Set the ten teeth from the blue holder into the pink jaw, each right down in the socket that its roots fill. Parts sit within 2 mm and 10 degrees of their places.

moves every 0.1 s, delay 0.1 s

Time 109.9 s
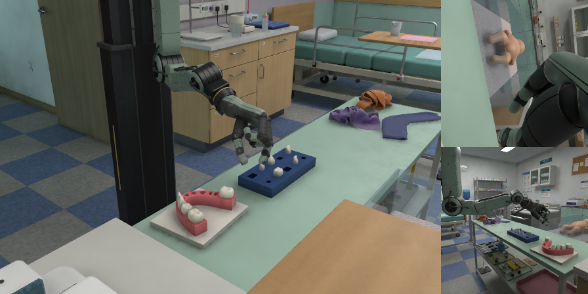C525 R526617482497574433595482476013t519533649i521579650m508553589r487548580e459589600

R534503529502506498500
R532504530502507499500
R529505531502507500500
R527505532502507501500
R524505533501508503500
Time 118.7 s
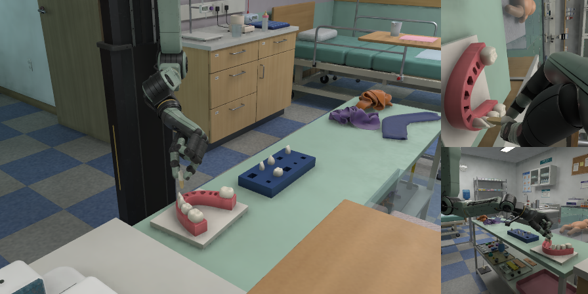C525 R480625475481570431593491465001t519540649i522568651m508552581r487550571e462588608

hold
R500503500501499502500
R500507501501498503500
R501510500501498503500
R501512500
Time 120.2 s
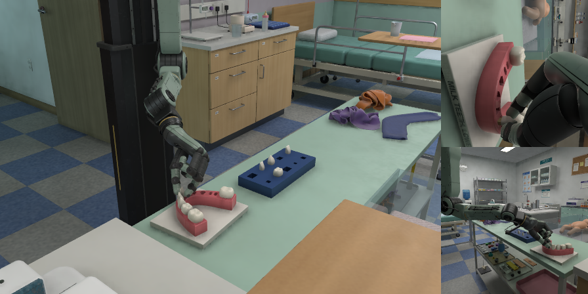C525 R480638475480570431594495467001t519541648i522568651m508553582r487550572e462589607

hold
hold
R500501500t501504499i501496499
Rt500502500i500498500
Rt500499500i499500500
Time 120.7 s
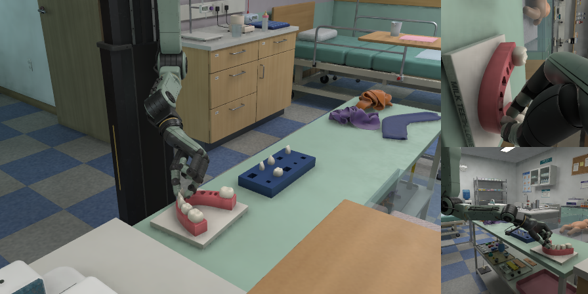C525 R480638476480570431594495467001t519541648i522568651m508553582r487550572e462589607

R500500500i500500499
Rt500499500i500501500
Rt500499500
Rt500498500i500502500
Rt500495500i499506499m500500501r500500501
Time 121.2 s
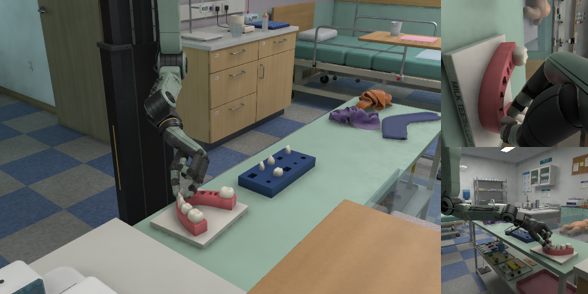C525 R480638476480570431594495467004t519539649i521570651m508553582r487550572e462589607

Rt501493500i499509499m500500503r500499504
R500499500t501496500r500499505
R500495500m500500503r500499505
R500489500t500501500m500500503
R502482499
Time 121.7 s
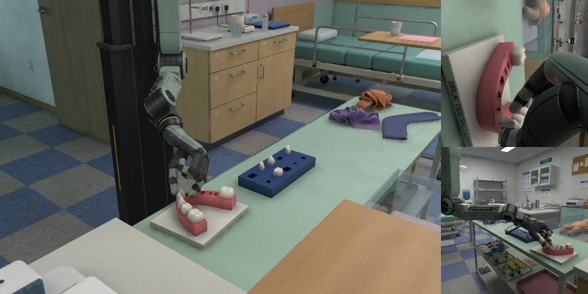C525 R480637475480570431594495467014t519533649i521579650m508553586r487549578e462589607

R508475495501501499500m500500502r500500501
R517474490501502497500m500500502
R531480484501502494500
R542487481501502491500
R548493485501502489500
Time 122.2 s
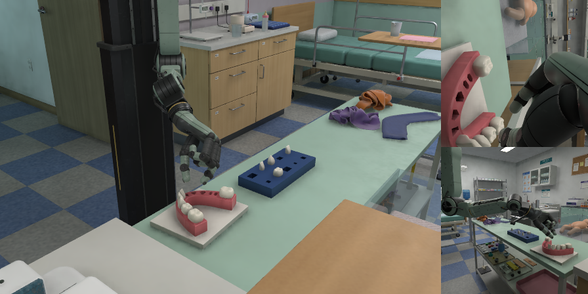C525 R490625470482572433593490465013t519533649i521579650m508553589r487549579e461589602

R550498493501502488500
R550500504501501488500
R548501514501502489500
R543502524502503492500
R537503530503503495500
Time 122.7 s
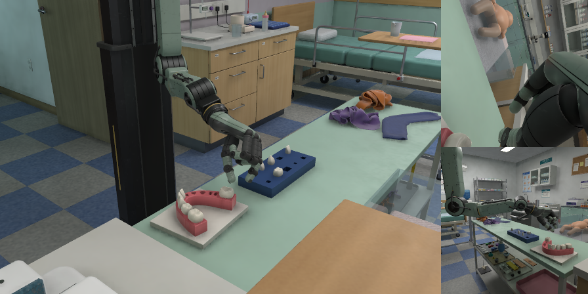C525 R518624471494576435587473459013t519533649i521579650m508553589r487549579e461589596

R529502532502504498500
R523502533502504501500
R519502535503504503500
R516501536503505504500
R513502538502506506500
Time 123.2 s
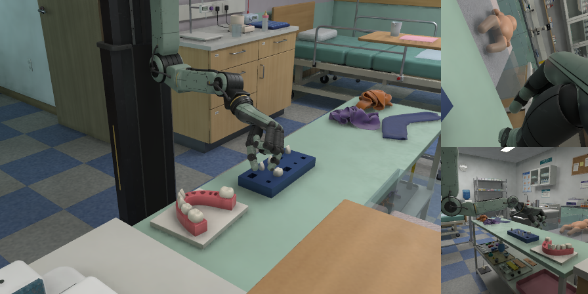C525 R532626489487579440584476451013t519533649i521579650m508553589r487549579e457589602

R510503540502506508500
R507504541502507509500
R505505542501507509500
R503506541501507509500
R501508536501506508500
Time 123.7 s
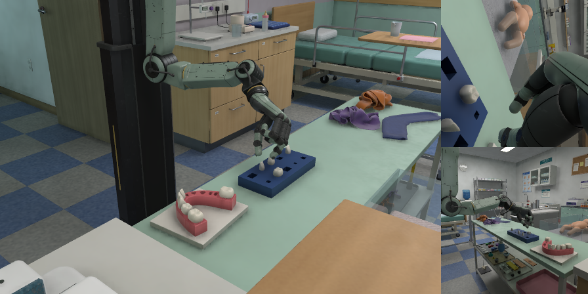C525 R536627512468576444579489440013t519534649i521579650m508553589r487549579e452589602

R500511525501504505500
R499511514501502503500
R499506506
hold
hold
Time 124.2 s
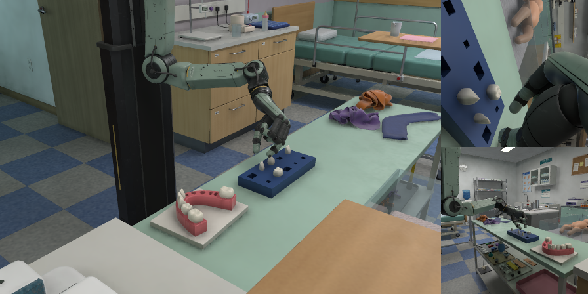C525 R535631522460574446577494436013t519534649i521579650m508553589r487549579e452589600

hold
R500506500
R500512500
R499516500
R500518500500499500500
R500516500
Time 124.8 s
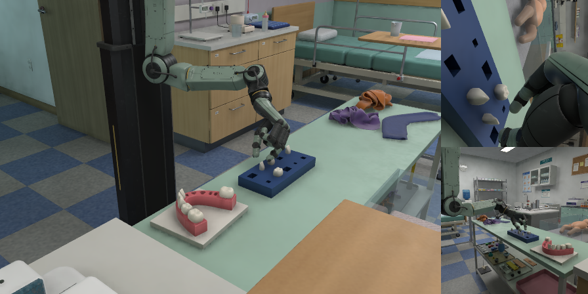C525 R535636522460574446576495436013t519534649i521579650m508553589r487549579e452589600

R500513500
R500509500
R500506500
hold
R500501500
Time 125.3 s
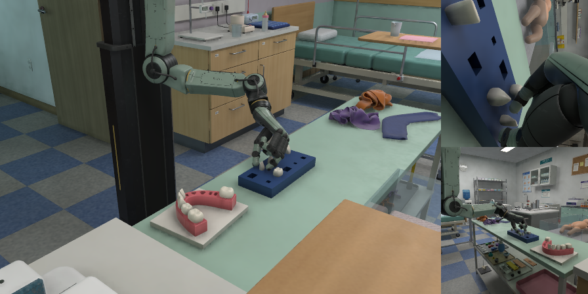C525 R535642522460574446577495436013t519534649i521579650m508553589r487549579e452589600

R500501500
hold
Rt501500500
hold
Rt501501500i500499500
Rt501505500i500496500
hold
Ri500495500
Rt501504500i501495500
Rt501504500i501495500
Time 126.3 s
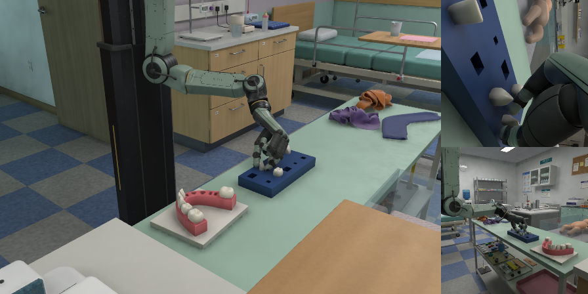C525 R535642522461574446577495436007t519538649i521575650m508553589r487549579e452589600

Rt501504500i501495500
Rt501504500i500495500
Rt501502500i499500500
Rt501503499i500497499m500500499
Rt501504498i501496498m500500496r500500497
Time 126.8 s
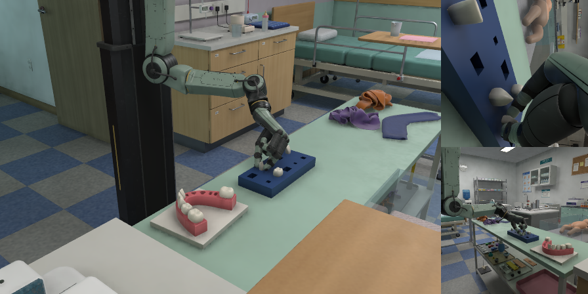C525 R535642522461574446577495436001t519541649i521570651m508553589r487549579e452589600

Rt501504499i501495499
Rm500500496r500500496
Rm500500497r500500497
R500498500r500501497
R500495500
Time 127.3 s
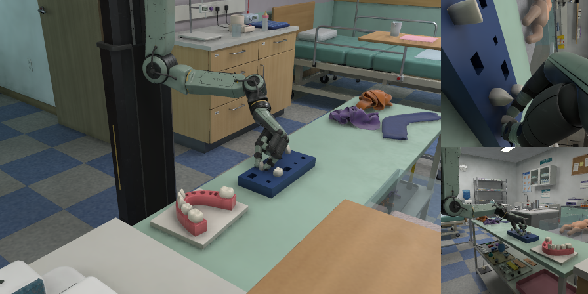C525 R535642522461574446577494436001t519541649i522569651m508553584r487549575e452589600

R500490500
R500486500
R500482500
R500481500
R500482500
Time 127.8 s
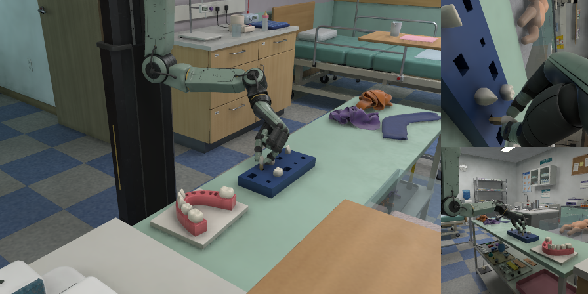C525 R535636522461574446577494437001t519541649i522569651m508553583r487550573e451589600

R500485500
R500490500
R500494500
hold
hold
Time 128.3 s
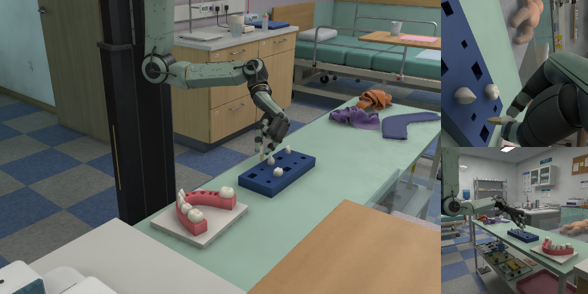C525 R535629522461574446577495437001t519541649i522569651m508553583r487550573e451589600

hold
R500494493500500499500
R501488486500500497500
R501487475501499493500
R500489466501498489500
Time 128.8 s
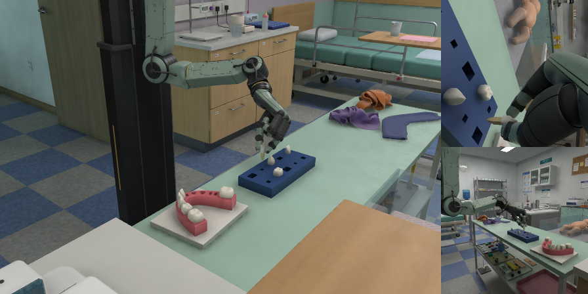C525 R535627519462575446577493437001t519541649i522569651m508553583r487550573e452589600

R498491460499497486500
R495493458498496484500
R491495459498496484500
R489497459497497485500t500505499i500495499m500500499
R486498460496497486500m500500498r500500499
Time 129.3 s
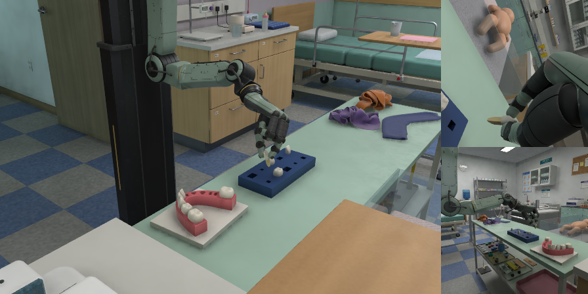C525 R535622500483582445576475440001t519541649i522569651m508553583r487550573e454589603

R482498462496498489500t500506499i501494498
R479498464496499491500m500500498r500500499
R473498466496501495500t501506498r500500499
R465498467497503500500
R459499475499505506500
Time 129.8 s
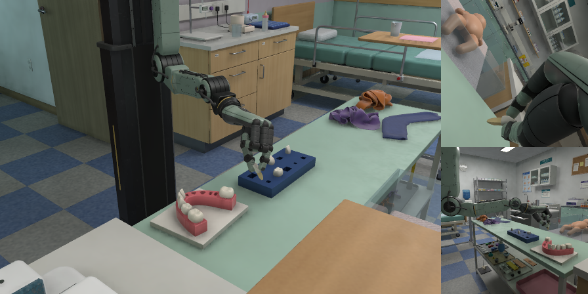C525 R526621479503580440571456445000t518542649i522568650m508553581r487550572e459589602

R457498484500507511500
R458498494502507514500
R461499502503508516500
R464500508504509517500
R467501512504508517500
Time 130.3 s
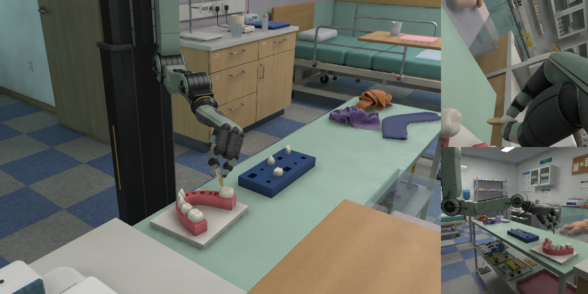C525 R501620470480579441572471437000t518542648i522569650m508553580r487550572e460589601

R469504515504507515500
R472507517504507512500
R479509514503505509500
R488511509501503505500
R495508504t502505499i501495499
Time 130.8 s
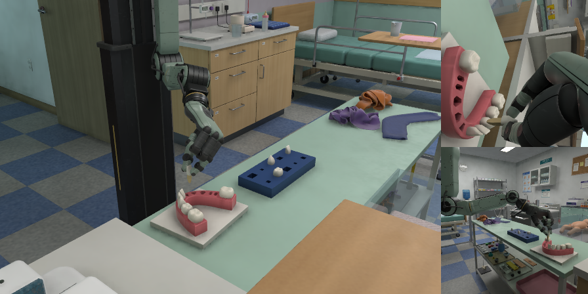C525 R484623477456575450568492427000t518542648i522568650m508553580r487550572e458589606

Rt502504499i501496499
R500500501m500500501r500500501
hold
Rt501505499
hold
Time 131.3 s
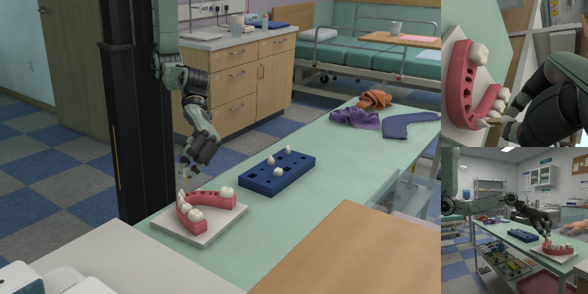C525 R483625479454574451568493427000t519541649i522569651m508553581r487550572e458588607

R500502500499500500500
R499505500497500497500
R499508501495500496500
R499512501496500497500
R500513501498500498500
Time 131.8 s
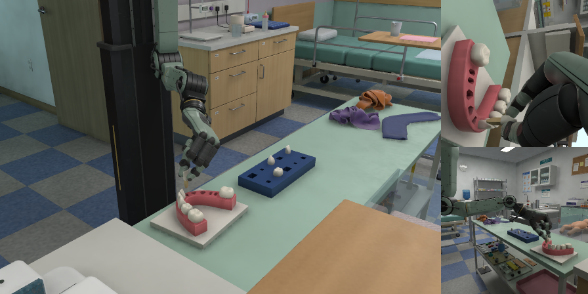C525 R482628479457573448567487427000t519542649i522569651m508553581r487550572e457588610

R500511500
R500510500
R500509500
R500509500
R500509500
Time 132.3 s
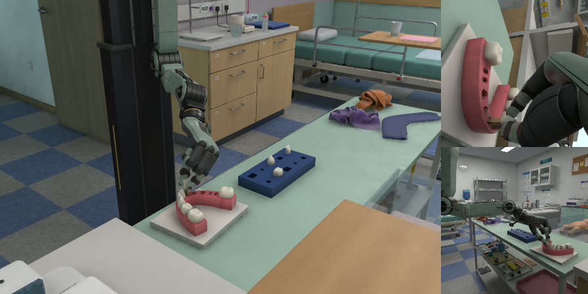C525 R482633479458573447567486427000t519542649i522569651m508553581r487550572e457588611

R500509500
R500507500
R500505500
R500504500
hold
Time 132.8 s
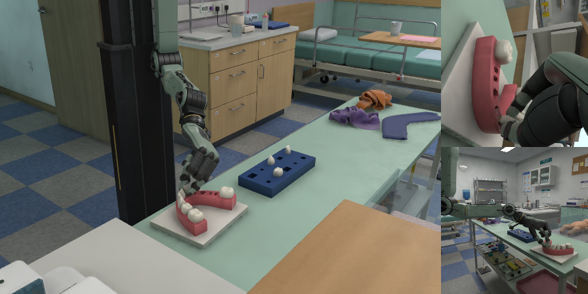C525 R482638479458573447567486427000t519542649i522569651m508553581r487550572e457588610

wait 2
R500501500t500502499i500497499
Rt500501500i500499500
Rt500499500i500501500
hold
Rt500499500i500501500
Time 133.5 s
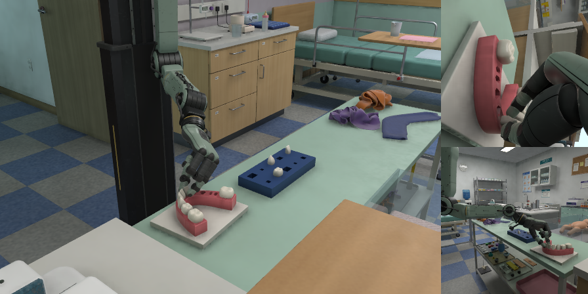C525 R482638479458573447567486427002t519541649i522570651m508553581r487550572e457588610

Rt500499500i500502500
Rt501496500i500504500
Rt501493500i499508500m500500503r500499503
Rt500493500i498508500r500499505
R500499500t500496500r500499505
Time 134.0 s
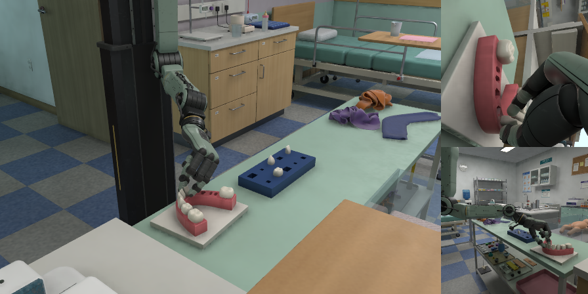C525 R482638479458573447567486427008t519536649i522574651m508553582r487549573e457588610

R500494500m499500503r500500504
R500487500
R503480500i500500499m500500503
R509474499499499499500m500500503
R520474497499497496500
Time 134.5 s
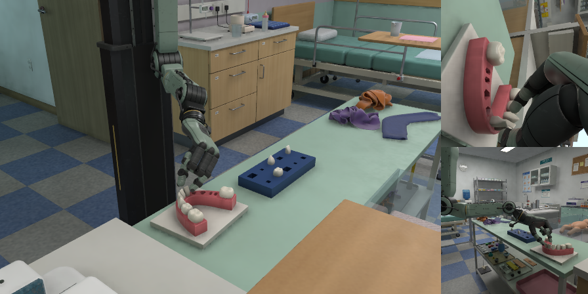C525 R483633479458573447567486427015t519532649i520580650m508553587r487549579e457588610

R535480495498495491500
R545488496497493488500
R548495500497492486500
R549500505498492484500
R549501510499492484500
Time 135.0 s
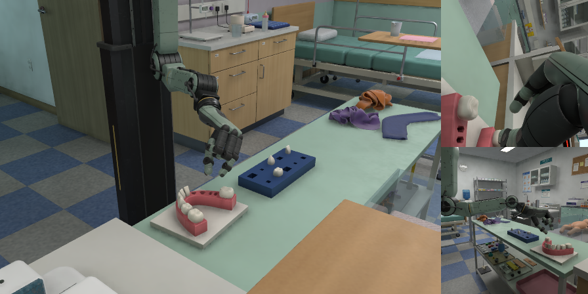C525 R500623477473576441570473434015t519532649i520580650m508553589r487549579e457588607

R548502515500493485500
R546502519500493486500
R544502524501494489500
R542503530502495492500
R540502534503496495500
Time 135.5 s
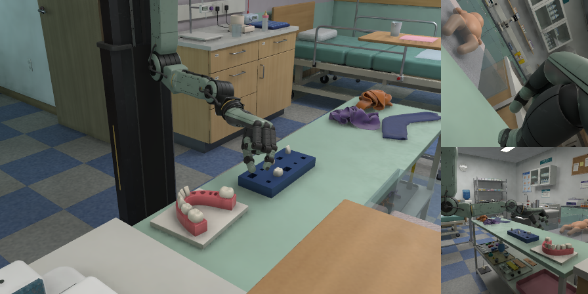C525 R528624484502578438568454443015t519532649i520580650m508553589r487549579e455589605

R537502538503497498500
R533502541503498502500
R529502542503499506500
R525502542503500509500
R520502542502501511500
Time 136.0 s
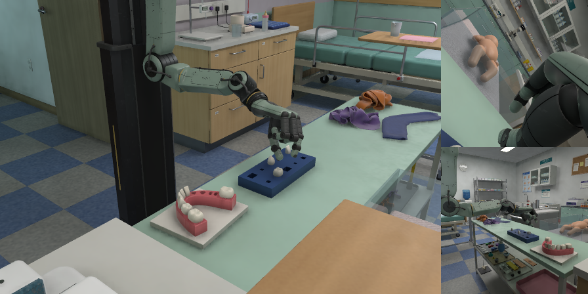C525 R549625504507581442569454444015t519532649i520580650m508553589r487549579e452588603

R517502541501502513500
R514502541500503515500
R511503542500503517500
R508505542499504518500
R506505540498504518500
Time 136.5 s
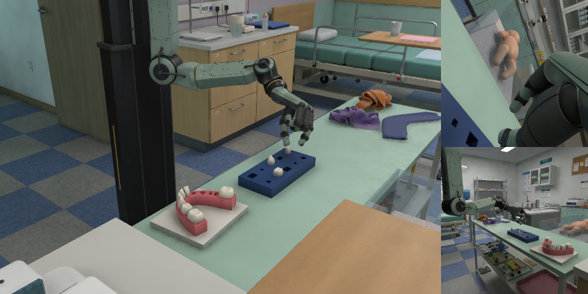C525 R558626530482580443576474441015t519532649i520580650m508553589r487549579e459589597

R504506537497503517500
R502507534497503515500
R500510527498503512500
R500512518499501508500
R499509509
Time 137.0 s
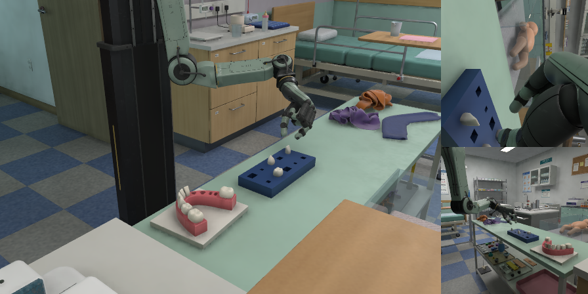C525 R559629549458567440577492437015t519532649i520580650m508553589r487549579e472589597

R499504502501501501500
R499501500
hold
hold
R500504499
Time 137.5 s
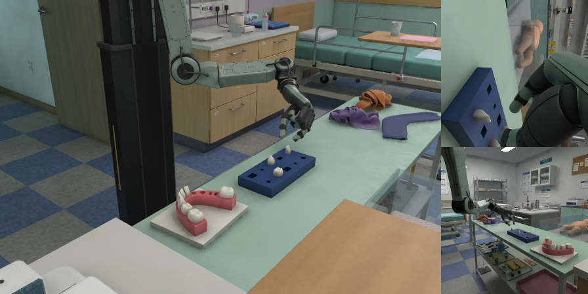C525 R559631551455566440577495436015t519532649i520580650m508553589r487549579e474588597

R500510499
R500515500
R500517500
R500516500
R500514500
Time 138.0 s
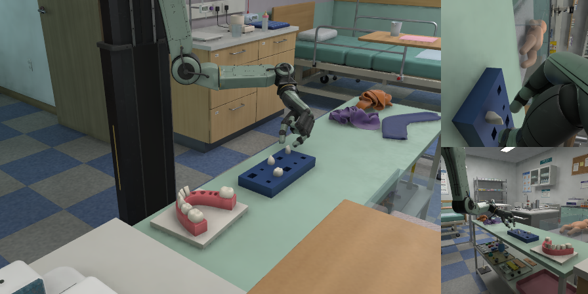C525 R559637551455566440577495436015t519532649i520580650m508553589r487549579e474588597

R500511500
R500507500
R500504500
hold
hold
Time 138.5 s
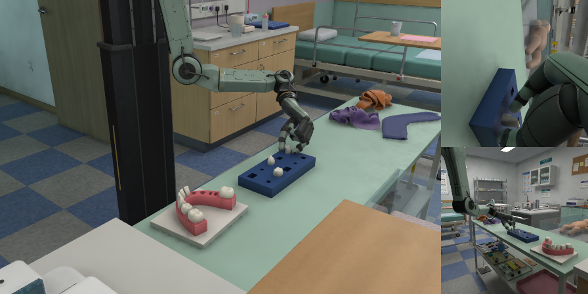C525 R559643551455566440577495436015t519532649i520580650m508553589r487549579e475588597

Rt501501500i500501500
Rt501505500i500497500
Rt501506500
R500501500i500496500
Rt500505500i500496500
Rt501505500i501496500
Rt501505500i500496500
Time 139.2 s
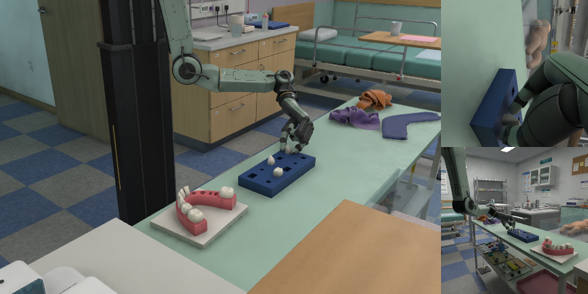C525 R559643551455566440577495436007t518538649i521576650m508553589r487549579e475588597

Rt501505500i500496500
Rt501505499i500496500
Rt501502499i500499500
Rt502506498i501495498m500500499r500500499
Rt502505498i501496498m500500496r500500496
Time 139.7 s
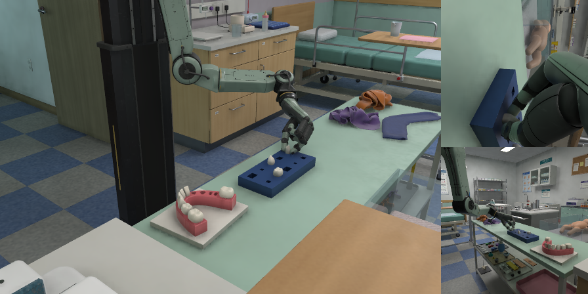C525 R559643551455566440577495436001t519542649i521572651m508553589r487549579e475588597

Rt501504499i500497499
Rm500500496r500500496
Rm500500497r500501497
hold
hold
